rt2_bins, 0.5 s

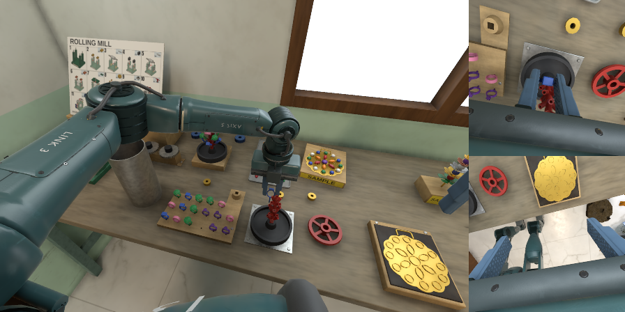R 377 -299 286, 0 0 -100, 0 -100 0, 110. L 483 24 102, -2 -2 -100, 5 -100 2, 22. Base. Head 16 41. Camera 111 22 546, 72 20 -66, 27 -96 0

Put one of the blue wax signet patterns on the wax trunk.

0 128 128 128 128 128 128 0 123 117 116 127 144 128 207 128 128 128 128 128
